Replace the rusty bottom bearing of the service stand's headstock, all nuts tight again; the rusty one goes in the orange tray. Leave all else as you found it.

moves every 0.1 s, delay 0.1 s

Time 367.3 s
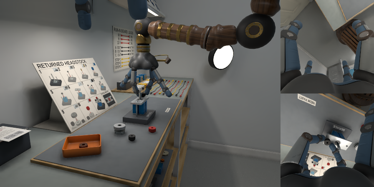C513 R503549467500600500432500427027t500477678i642500661m500524679r356500659e592487413 L471488312500600500514500599195t500610679i610500679m500390679r390500679e551429377

Rt500502500m500497500r498500498
Rt500504500m500495500
Rt500504501m500495500
R501499499500501500500t500504501m500495500
R501499499500502500500t500501499m500496498
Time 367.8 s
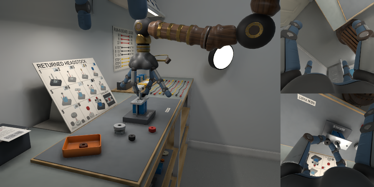C513 R503549467500600500431500427022t500480678i642500661m500521679r356500660e592487413 L471488312500600500514500599195t500610679i610500679m500390679r390500679e551429377

R501499499500505500500t500504497i502500498m500491495r500500499
R501499499500510500500t500508494i498500502m500486491r504500503
R501499499500525500500t500509494i494500505m500485491r507500506
R501499499500540500500t500509495i493500505m499485492r506500505
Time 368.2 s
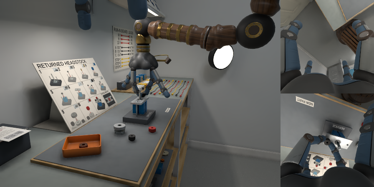C513 R503549467500600500425500434019t500481678i640500663m500519679r361500663e591487413 L471488312500600500514500599195t500610679i610500679m500390679r390500679e551429377

R501498499500546500500i493500505r505500503
R501498499500547500500i495500504r505500503
R501498499500547500500i493500504
R501498499500547500500
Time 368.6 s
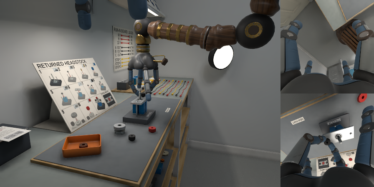C513 R502549467500600500400500494018t500481678i632500669m500519678r372500672e591487413 L471488312500600500514500599195t500610679i610500679m500390679r390500679e551429377

R501498499500547500500
R501498499500547500500i494500503r495500497
R501499499500547500500i493500504
R502499499500547500500
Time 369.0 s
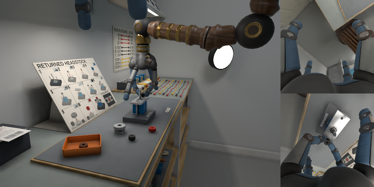C513 R502549467501600499416501555018t500481678i626500672m500519678r376500674e591487413 L471488312500600500514500599195t500610679i610500679m500390679r390500679e551429377

R502498499500547501500i495500502m500486493
R501498499500543501500
R501498499500526500500
R501498499500509500500i498500501
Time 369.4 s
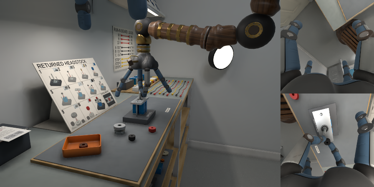C513 R503549467500600499474501596018t500481678i618500676m500519679r371500671e591487412 L471488312500600500514500599195t500610679i610500679m500390679r390500679e551429377

hold
hold
Rt500507497m499490495
R501499498500498500500t500502499m500496498
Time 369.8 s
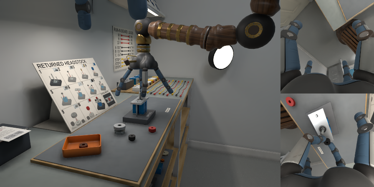C513 R502549467500600499489501599018t500481678i615500677m500518679r371500671e591487413 L471488312500600500514500599195t500610679i610500679m500390679r390500679e551429377

R501499498500495500500t500499500i501500500m500501500
R501499499500490500500m500501500
R501499499500475500500t500498500m500501500
R501499499501460500500t500498500m500502500
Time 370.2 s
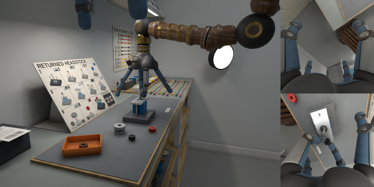C513 R503549467500600499476501597021t500479678i617500677m500520679r371500671e591487413 L471488312500600500514500599195t500610679i610500679m500390679r390500679e551429377

R501499499501454500500
R501499498500453500500i511500494m500503500r494500496
R500498498500453500500t500499500i516500491r489500491
R501499499500453500500i517500490
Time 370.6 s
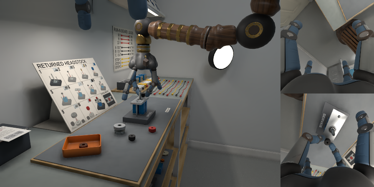C513 R503549467500600499418500558026t500477678i622500674m500523679r368500669e591487413 L471488312500600500514500599195t500610679i610500679m500390679r390500679e551429377

R501499499500453500500i515500489r491500493
R501499499500453500500i512500491r493500495
R501499499501453500500i510500492
R501499499501453500500i506500495r494500495
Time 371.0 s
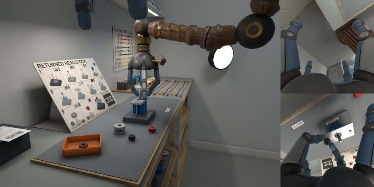C513 R503549467500600499401500489027t500477678i642500661m500524679r360500663e591487413 L471488312500600500514500599195t500610679i610500679m500390679r390500679e551429377

R501499499500453500500r494500495
R501498499500456500500
R501499499500473500500i501500499
Ri502500498
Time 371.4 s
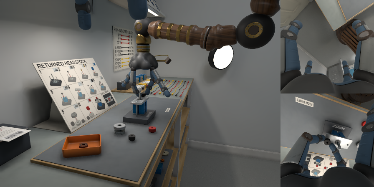C513 R503549467500600500430500429027t500477678i644500659m500524679r355500659e591487413 L471488312500600500514500599195t500610679i610500679m500390679r390500679e551429377

hold
hold
Rt500504501i502500498m500495500
hold
R501498498501501500500t500505500m500494500
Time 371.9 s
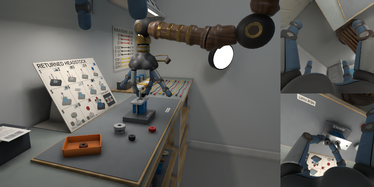C513 R503549467500600500431500427026t500478679i644500660m500523679r355500659e591487413 L471488312500600500514500599195t500610679i610500679m500390679r390500679e551429377

R501498498501502500500t500502499m500498499
R501499499500505500500t500505497i502500498m500493496r500500499
R501499499500510500500t500509495i498500502m500488493r503500503
R500499499500525500500t500511494i494500505m500484491r507500506
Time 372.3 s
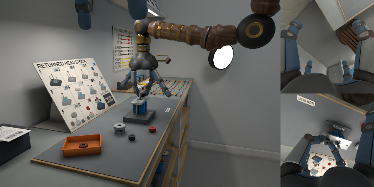C513 R503549467500600500428500430021t500480679i643500660m500520679r356500659e592487413 L471488312500600500514500599195t500610679i610500679m500390679r390500679e551429377

R501499499500540500500i492500507r508500506
R501498499500546500500i492500506r509500506
R501498499500547500500i494500505m498485492r507500505
R501498499500547500500i494500504r508500505
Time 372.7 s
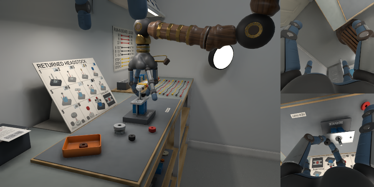C513 R503550467501600500403501476019t500481679i634500667m501519679r366500668e591487413 L471488312500600500514500599195t500610679i610500679m500390679r390500679e551429377

R501498499500547500500i496500503r508500505
R501498499500547500500
R501498499500547501500r505500503
R501498499500547501500
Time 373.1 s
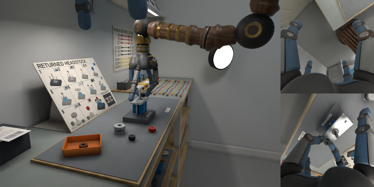C513 R503550467501600499408501539019t500481679i627500672m501519679r374500672e591487413 L471488312500600500514500599195t500610679i610500679m500390679r390500679e551429377

R501498499500547500500r503500502
R501498499500547500500
R501498499500543500500
R501498499500526500500m497485492r500500499
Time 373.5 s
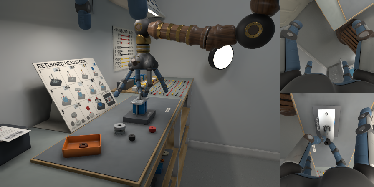C513 R502550467500600499457501590019t500481679i628500672m501519679r378500675e591487413 L471488312500600500514500599195t500610679i610500679m500390679r390500679e551429377

R501498499500509500500
Rr501500500
Rr504500502
Rt500508496m498489494r504500502
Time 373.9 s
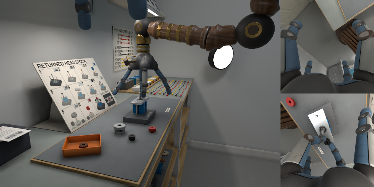C513 R502550467500600499489501599019t500481679i628500672m500519679r379500675e591487413 L471488312500600500514500599195t500610679i610500679m500390679r390500679e551429377

Rt500503499m499496498r500500499
R501498499501499500500t500499500m500501500r497500498
R501498499501495500500t500499500m500501500
R501499498500489500500t500498499m500502499
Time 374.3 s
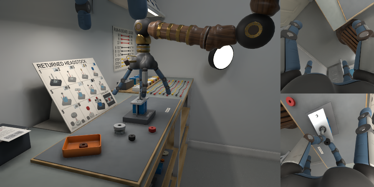C513 R502549467500600500488500599021t500480679i628500672m500520679r381500675e591487412 L471488312500600500514500599195t500610679i610500679m500390679r390500679e551429377

R501499499500475500500t500498499m500502499r499500500
R501499499500460500500m500502500
R501499499500454500500i504500497r494500497
R501499499500453500500t500499500i508500495r485500491
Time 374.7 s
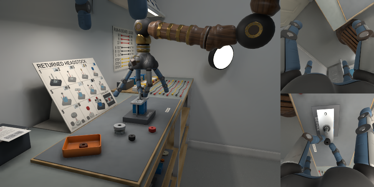C513 R503549467500600500452500588026t500477678i628500672m500523678r378500674e591487413 L471488312500600500514500599195t500610679i610500679m500390679r390500679e551429377

R501499498500453500500i513500490r484500489
R501499498500453500500r485500489
R501499499500453500500i509500492r489500492
R501498499500453500500i506500495r493500494
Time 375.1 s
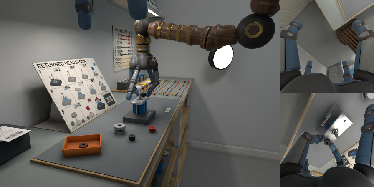C513 R503549467500600499409500542027t500477678i638500665m500523679r364500665e591487413 L471488312500600500514500599195t500610679i610500679m500390679r390500679e551429377

R500498499500453500500
R500499499501453500500i502500498r498500498
R501499499501453500500
R501499498500457500500i501500499
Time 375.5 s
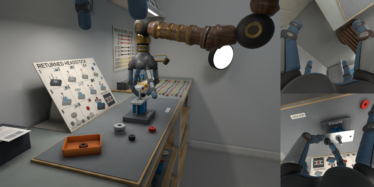C513 R502549467500600500408500462027t500476678i645500658m500523679r355500658e591487413 L471488312500600500514500599195t500610679i610500679m500390679r390500679e551429377

R501499499500474500500i505500496
R501499499500491500500i505500496
Ri502500498
hold
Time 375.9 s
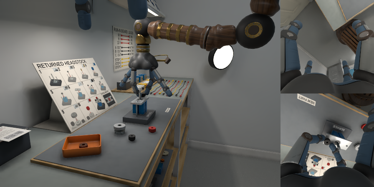C513 R502549467500600500432500427027t500476678i646500657m500523679r354500657e591487413 L471488312500600500514500599195t500610679i610500679m500390679r390500679e551429377

Rt500502500m500497500
Rt500504500m500495500
R501499499500501500500t500504500m500495500
Rt500504500m500495500
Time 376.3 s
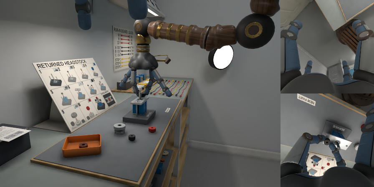C513 R502549467501600500432500427025t500478678i644500660m500522679r354500657e591487413 L471488312500600500514500599195t500610679i610500679m500390679r390500679e551429377

R501499499501502500500t500502499i502500498m500496498r501500501
R501499499501505500500t500505496i499500500m500490494r505500504
R501499499500510500500t500509495i495500504m499485491r508500506
R501499499500525500500t500509495i493500506r508500506
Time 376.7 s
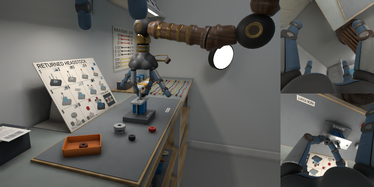C513 R502549467501600500428501430020t500480678i642500661m500519679r356500659e591487413 L471488312500600500514500599195t500610679i610500679m500390679r390500679e551429377

R501498499500540500500i494500505r508500506
R502498499500546500500i495500503r508500505
R501498499500547500500i496500503r508500505
R501498499500547500500i498500501m498486492r508500505
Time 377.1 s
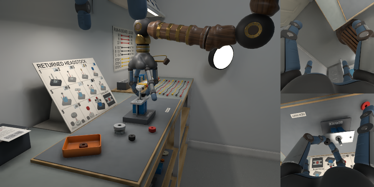C513 R502550467501600500403501476018t500481678i632500669m501518678r366500666e591487413 L471488312500600500514500599195t500610679i610500679m500390679r390500679e551429377

R501498499500547500500
R501499499500547501500r506500504
R502499498500547501500i496500502r506500504
R501498498500547500500i494500503m497486493r506500504
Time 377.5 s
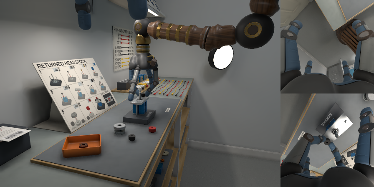C513 R502550467500600499412500547018t500481678i629500671m502518678r374500671e591487413 L471488312500600500514500599195t500610679i610500679m500390679r390500679e551429377

R501498498500546500500i494500503r507500504
R501498498500546500500i494500503r507500503
R501498499500544500500i494500503m497485492
R501499499500527500500
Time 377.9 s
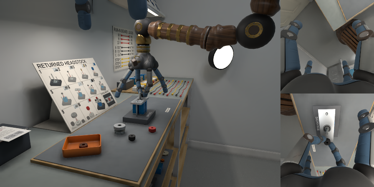C513 R502550467500600500457500590018t500481678i623500674m501519679r381500676e591487412 L471488312500600500514500599195t500610679i610500679m500390679r390500679e551429377

Ri496500502
R501498498500501500500
hold
hold
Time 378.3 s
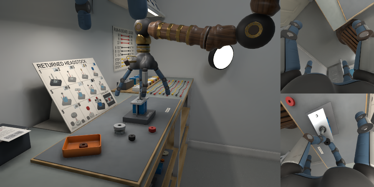C513 R503550467500600500489500599018t500481678i617500677m501518679r385500677e591487412 L471488312500600500514500599195t500610679i610500679m500390679r390500679e551429377

R501498498500499500500t500506497i499500500m497489494
R501498498500498500500t500502499m499496498
R501499498500496500500t500499500i501500500m500501500
R501499499500490500500t500499500m500501500
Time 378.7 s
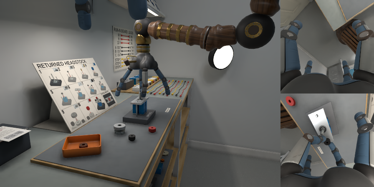C513 R502550467500600500488500599018t500481678i616500677m501519679r385500677e591487412 L471488312500600500514500599195t500610679i610500679m500390679r390500679e551429377

R501499499500475500500t500498500m500501500
R501499499500460500500t500498500m500501500
R501499499500454500500t500498500i501500499m500502499r498500499
R501499499500453500500t500500499
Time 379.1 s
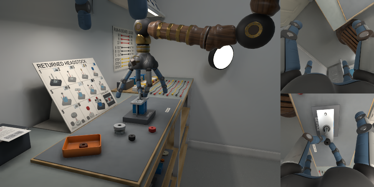C513 R502549467500600499461501592023t500479678i617500677m501521679r385500677e591487413 L471488312500600500514500599195t500610679i610500679m500390679r390500679e551429377

R501499499500453500500t500500501i513500493r487500493
R501499499500453500500t500499501i517500490r483500491
R501499499500453500500i520500487r479500487
R501499499500453500500i514500490m499501500r483500489
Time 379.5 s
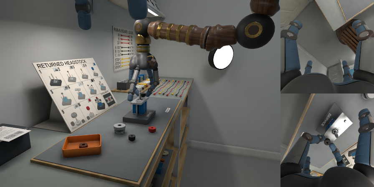C513 R503550467500600499409501542026t500478678i625500673m501523678r377500673e591487413 L471488312500600500514500599195t500610679i610500679m500390679r390500679e551429377

R501499499500453500500i510500492r489500492
R501498499500453500500i506500495r494500495
R501498498501453500500r497500497
R500499498501456500500i502500498
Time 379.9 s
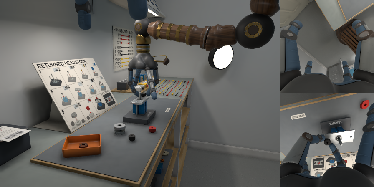C513 R503550467501600499404500471027t500477679i643500661m500524678r357500660e591487413 L471488312500600500514500599195t500610679i610500679m500390679r390500679e551429377

R501499499500473500500
Ri501500499
R501499499i503500497
hold
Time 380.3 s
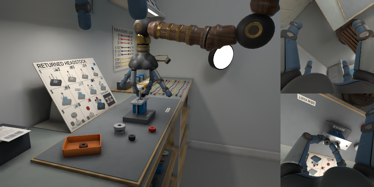C513 R503549467501600500432500427027t500477679i643500660m500524678r355500658e591487413 L471488312500600500514500599195t500610679i610500679m500390679r390500679e551429377

Rt500503500i503500498m500498500
Rt500505500m500496500
Rt500505500
Rt500505500m500496500
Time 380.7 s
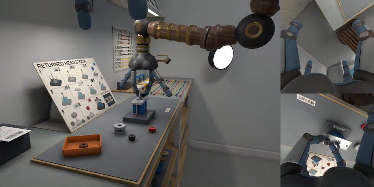C513 R503549467501600500431500428023t500479679i645500659m500522679r354500658e591487413 L471488312500600500514500599195t500610679i610500679m500390679r390500679e551429377

R501499499500502500500t500500499m500496500
R501499499500505500500t500502499m500499500
R500499499500510500500t500506497i498500502m500494496r502500502
R501499499500525500500t500510495i493500506m500489493r507500506
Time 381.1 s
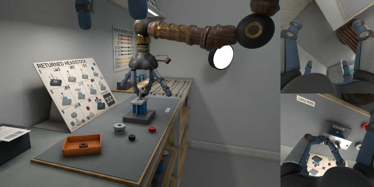C513 R503549467501600500429500429020t500481679i646500657m500520679r354500658e591487413 L471488312500600500514500599195t500610679i610500679m500390679r390500679e551429377

R501499499500540500500t500512494i492500506m499486492r508500506
R501499498501546500500i492500506r508500506
R500499498501547500500t500510495i492500506r508500506
R500499499500547501500i492500505r508500505
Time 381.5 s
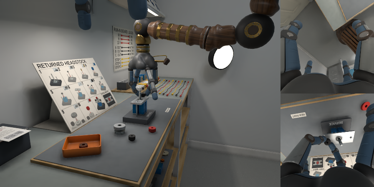C513 R503550467501600500403501476017t500483679i638500664m501519678r363500664e591487413 L471488312500600500514500599195t500610679i610500679m500390679r390500679e551429377

R501499499500547501500i492500505r508500505
R501499499500547500500i492500505r508500505
R500499499500547500500i492500505m498486493r508500505
R500499499500546501500i491500505r509500505
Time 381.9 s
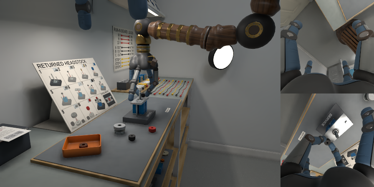C513 R503550467501600500412501547017t500483679i628500670m501519678r372500670e591487413 L471488312500600500514500599195t500610679i610500679m500390679r390500679e551429377

R501499499500546501500i491500504r509500504
R501499499500547500500i493500503r507500503
R501499499500544500500
R501499499500527500500
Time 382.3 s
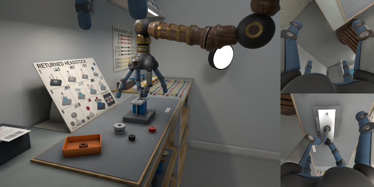C513 R502550467500600500465501594017t500483679i617500676m500519678r383500676e591487412 L471488312500600500514500599195t500610679i610500679m500390679r390500679e551429377

hold
hold
hold
Rt500505497m499493496
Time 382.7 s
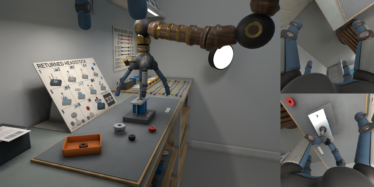C513 R502550467500600499488501599017t500483679i616500676m500519678r384500677e591487412 L471488312500600500514500599195t500610679i610500679m500390679r390500679e551429377

Rt500500499m500499500
R501499499500496500500t500499500m500501500
R501499499500489500500t500499500m500502500
R501499499500474500500t500498500m500502500
R501499499500460500500t500497500i502500499m500503500r498500499
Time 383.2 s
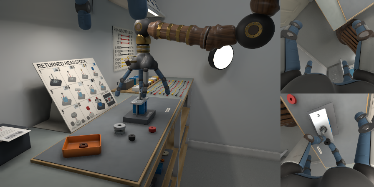C513 R502550467500600499480501598021t500480679i616500676m500521679r384500677e591487413 L471488312500600500514500599195t500610679i610500679m500390679r390500679e551429377

R501499499500454500500t500497500
R501499499500453500500i504500498r496500498
R501499499500453500500i515500492r486500493
R501499499500453501500t500499500i520500489r483500491
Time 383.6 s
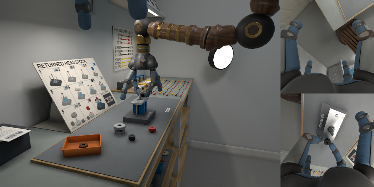C513 R503550467501600499430501571026t500477679i617500676m500523679r383500676e591487413 L471488312500600500514500599195t500610679i610500679m500390679r390500679e551429377

R501499499500453500500i516500490r484500490
R501499498501453500500i513500490r485500489
R500498499501453500500i509500493r489500491
R501499499500453500500i507500495r493500494
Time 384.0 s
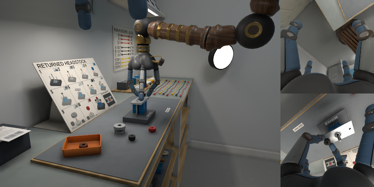C513 R503550467500600500400500497028t500476679i639500663m500524679r362500664e591487413 L471488312500600500514500599195t500610679i610500679m500390679r390500679e551429377

R501499499500453500500
R501499499500457500500r498500499
R501498499500474500500i502500498
R501499499500491500500
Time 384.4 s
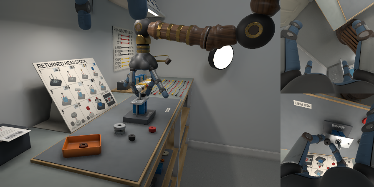C513 R503550467500600500426500433028t500476679i644500659m500524679r355500658e591487413 L471488312500600500514500599195t500610679i610500679m500390679r390500679e551429377

hold
hold
Rt500503500i502500498m500498500
R501498499501501500500t500506500m500495500
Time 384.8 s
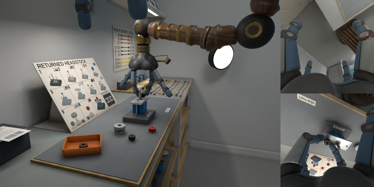C513 R503550467501600500432500427028t500476679i644500659m500523679r354500658e591487413 L471488312500600500514500599195t500610679i610500679m500390679r390500679e551429377

R501498498501502500500
R501499498500502500500t500506500m500495500
R501499499500504500500t500502499m500498499
R501499499500510500500t500506496i501500499m500493496r501500501
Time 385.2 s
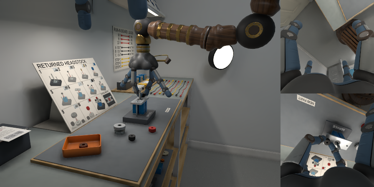C513 R503549467501600500430501429019t500481680i643500660m500520680r354500658e591487413 L471488312500600500514500599195t500610679i610500679m500390679r390500679e551429377

R500500499500526500500t500509494i497500502m500487492r505500505
R500499499500540500500t500511494i493500506m499485492r508500507
R501498498500546500500i492500506r508500507
R501499498500547501500i494500504r508500506
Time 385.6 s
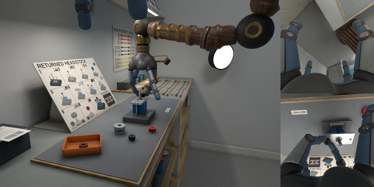C513 R503550467501600500405501467017t500482679i636500666m501519678r360500663e591487413 L471488312500600500514500599195t500610679i610500679m500390679r390500679e551429377

R501499499500547501500i495500503r508500506
R501498499500547500500i493500504r507500505
R500498499500547500500i492500505r506500504
R500499499500547500500i492500505r503500502
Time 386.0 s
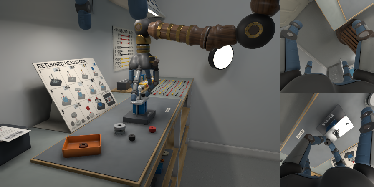C513 R503550467500600500408501539017t500482679i628500671m500519679r369500670e591487413 L471488312500600500514500599195t500610679i610500679m500390679r390500679e551429377

R501498499500547500500i494500503r503500502
R501498499500546500500
R501499499500546500500
R501498499500544501500i497500501
